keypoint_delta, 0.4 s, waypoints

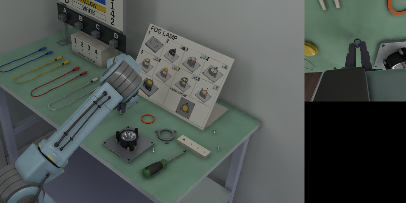R -80 962 1221, 1 100 0, 81 -1 -58, 10. Base. Camera 1807, 3 60 80, 100 -5 0

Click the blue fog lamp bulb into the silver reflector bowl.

R527450379508501496498500498 B500500500
